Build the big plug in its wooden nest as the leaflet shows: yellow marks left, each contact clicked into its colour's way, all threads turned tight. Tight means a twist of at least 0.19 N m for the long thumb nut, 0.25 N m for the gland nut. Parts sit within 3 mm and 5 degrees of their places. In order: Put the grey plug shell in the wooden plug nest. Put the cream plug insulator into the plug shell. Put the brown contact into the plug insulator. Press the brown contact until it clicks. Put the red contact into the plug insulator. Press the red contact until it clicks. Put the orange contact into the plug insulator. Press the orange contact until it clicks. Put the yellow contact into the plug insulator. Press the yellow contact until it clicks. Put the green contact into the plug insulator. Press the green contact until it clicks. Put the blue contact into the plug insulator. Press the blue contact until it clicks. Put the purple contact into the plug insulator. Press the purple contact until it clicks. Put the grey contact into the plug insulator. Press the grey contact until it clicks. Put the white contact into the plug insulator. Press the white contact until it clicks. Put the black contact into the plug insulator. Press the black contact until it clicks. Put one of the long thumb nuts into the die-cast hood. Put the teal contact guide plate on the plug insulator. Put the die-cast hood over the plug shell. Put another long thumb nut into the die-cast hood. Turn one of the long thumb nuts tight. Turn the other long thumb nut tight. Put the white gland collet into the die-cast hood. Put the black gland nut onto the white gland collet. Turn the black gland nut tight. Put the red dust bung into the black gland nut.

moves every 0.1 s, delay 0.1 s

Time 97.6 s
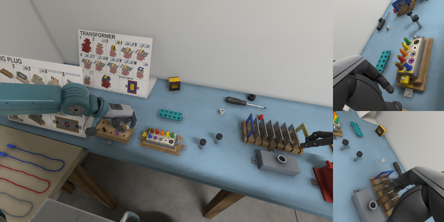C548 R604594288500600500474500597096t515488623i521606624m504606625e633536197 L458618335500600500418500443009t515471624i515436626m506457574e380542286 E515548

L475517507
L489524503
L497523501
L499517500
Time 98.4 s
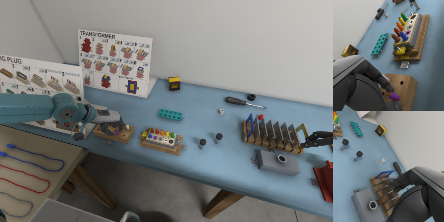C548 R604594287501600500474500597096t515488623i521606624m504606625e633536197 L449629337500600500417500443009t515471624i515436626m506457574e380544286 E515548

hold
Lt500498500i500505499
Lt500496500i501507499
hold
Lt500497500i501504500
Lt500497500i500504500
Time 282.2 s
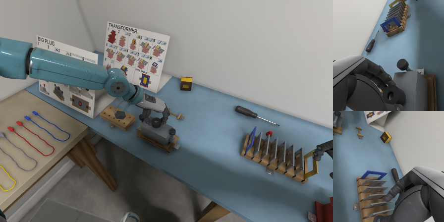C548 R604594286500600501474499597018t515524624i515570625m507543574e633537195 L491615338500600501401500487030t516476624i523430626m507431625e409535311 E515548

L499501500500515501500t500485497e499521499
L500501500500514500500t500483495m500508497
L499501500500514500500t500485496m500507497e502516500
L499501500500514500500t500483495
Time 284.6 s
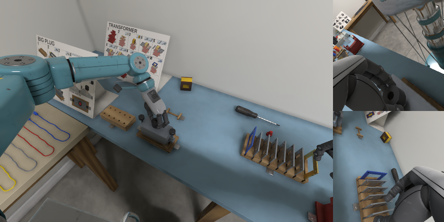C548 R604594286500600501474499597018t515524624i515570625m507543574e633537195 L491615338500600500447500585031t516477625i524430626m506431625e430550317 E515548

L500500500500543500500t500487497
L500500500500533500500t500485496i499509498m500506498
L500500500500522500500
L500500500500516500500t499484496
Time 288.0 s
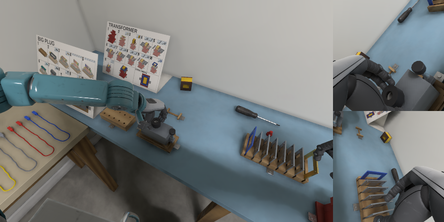C548 R604594286500600501474499597018t515524624i515570625m507543574e633537195 L491615338499600499446499416041t515481625i524425626m506425625e408552309 E515548

L501500500501450500500
L501500500501464500500
L501500500500484500500
hold
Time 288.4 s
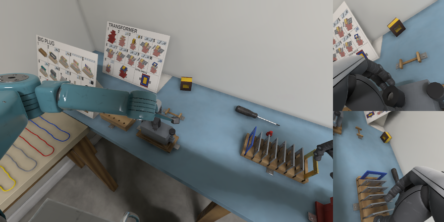C548 R604594286500600501474499597018t515524624i515570625m507543574e633537195 L491615338501600500502500400041t515481625i524425626m506425625e418558312 E515548

hold
L500500500500501501500t500498500i500502500m500501500
Lt500494500i500506500m500505500
L500501500500501500500
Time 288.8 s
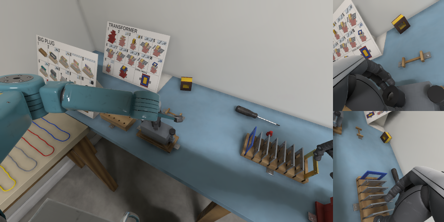C548 R604594286500600501474499597018t515524624i515570625m507543574e633537195 L491615338500600500503500400039t515480625i524426626m506426625e418558312 E515548

Lt500495500i500506500m500505500
L500500500500501500500t500500499i500506500m500499500
L500500500500505500500t500496499i499503499m500502499
L500501500500522500500t501489497i499505498m500505498e481491495
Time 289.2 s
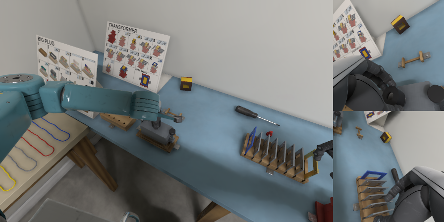C548 R604594286500600501474499597018t515524624i515570625m507543574e633537195 L491615338500600500501500400033t515478625i525431626m506428626e417558312 E515548

L499501499500539500500t501484497i499506498m500508498
L499500499500548500500t501486497m500506499
L499500500499550500500t500485497i499507499e472480490
L499500500499547500500t500485496i499508498m499508498
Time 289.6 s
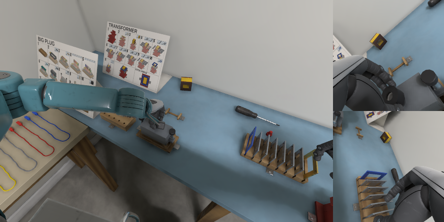C548 R604594286500600501474499597018t515524624i515570625m507543574e633537195 L491615338499600500447499415030t516475624i524431625m507429625e406551308 E515548

L499500500500543499500t500484496i498509498e492477499
L499500501500539499500
L499500502500535500500
L500500502500533500500
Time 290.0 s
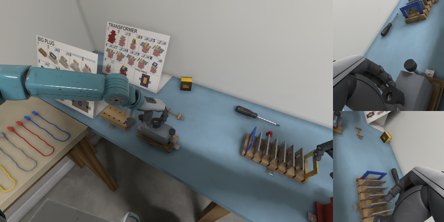C548 R604594286500600501474499597018t515524624i515570625m507543574e633537195 L491615338499600500408499461030t516475624i524431625m506430625e404543308 E515548

L500500502500534500500
L500500502500537500500e515509507
L500500501499539500500
L501500501499543500500
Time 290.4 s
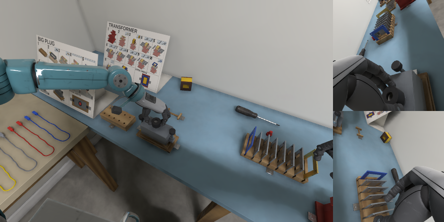C548 R604594286500600501474499597018t515524624i515570625m507543574e633537195 L491615338499600500401499512030t516475624i523431625m506430625e410546311 E515548

L501500501500548500500
L501500501500550500500t498484496e544506515
L501500500500551500500
L501500500500551501500
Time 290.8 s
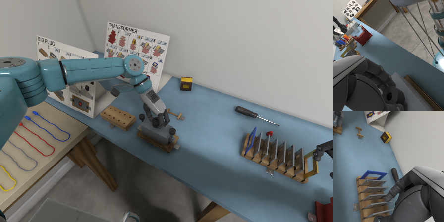C548 R604594286500600501474499597018t515524624i515570625m507543574e633537195 L491615339500600501431500573030t516475624i523431625m506430625e427549316 E515548

L502500500500551501500e553500507
L502500499500551501500
L502500499500548501500
L502500499500532501500t497484496i500509498m501507497
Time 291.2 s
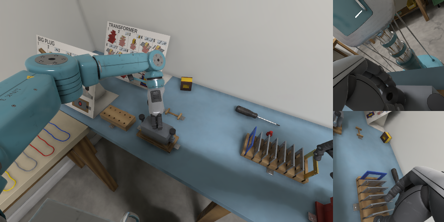C548 R604594286500600501474499597018t515524624i515570625m507543574e633537195 L491615339501600501499499600030t516475624i523431625m506430625e446550318 E515548

L502500500500513501500
hold
hold
L502499499500499501500t499488497i499506498m499507498
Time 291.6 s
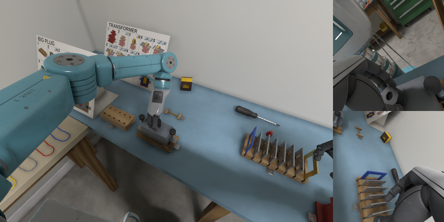C548 R604594286500600501474499597018t515524624i515570625m507543574e633537195 L491615339500600501518499598030t514475624i525431625m507429625e449550318 E515548

L502499499500495501500t500495499i499502499m500503499
L501500499500478500500t500501500i500499500m500499500e485498501
L501500499500461500500i500499500m500499500
L501500499500452500500t500502500i500498500m500498500
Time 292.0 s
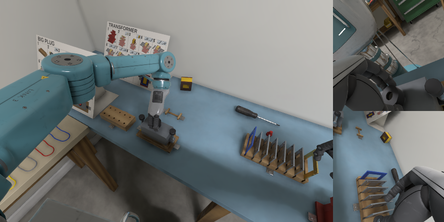C548 R604594286500600501474499597018t515524624i515570625m507543574e633537195 L491615339500600501496499600032t514476624i525430625m507428625e442549318 E515548

L500500500500450500500t500502500i500498500m500498500e451501495
L499499500499450500500t501503500i500497500m500497500
L499499499499450500500t501503500m500499500
L499500499500450499500e453494487
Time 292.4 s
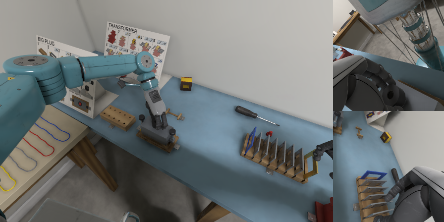C548 R604595286500600501474499597018t515524624i515570625m507543574e633537195 L491615339499600500430499572038t514479624i525427625m507425625e422550315 E515548

L499501499500450499500i499498500
L500500499500454499500i499499500
L500500500500459500500m499500500e479480492
L500500500500463500500
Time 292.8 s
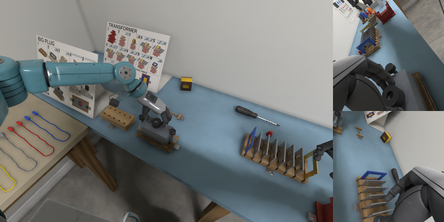C548 R604594286500600501474499597018t515524624i515570625m507543574e633537195 L491615338499600500400499509040t515481624i524425625m507425625e408544310 E515548

L500499499500466500500
L501500498500468499500e491501495
L501500499500467499500e489521492
L500501500500462500500e493534492
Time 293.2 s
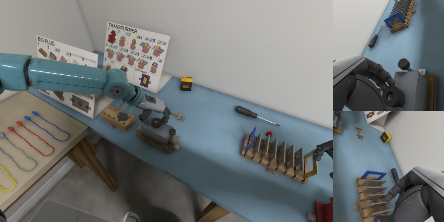C548 R604594286500600501474499597018t515524624i515570625m507543574e633537195 L491615338499600499408499461040t515481624i524425625m506425625e404543308 E515548

L500499502500456500500
L500499502501452500500
L501499502501450500500
L501500501501449500500
